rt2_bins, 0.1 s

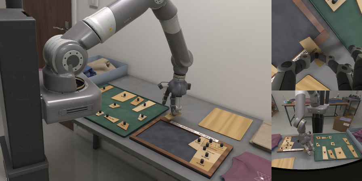R 648 96 76, 1 3 -100, 39 92 3, 7, tips 0 -16 175, 30 95 176, 0 14 178, -30 95 176. Base. Camera -195 -849 713, 49 77 -40, 86 -51 8

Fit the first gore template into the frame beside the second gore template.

0 126 111 128 127 128 128 255 128 128 128 128 128 128 128 128 128 128 128 128 128 128 128
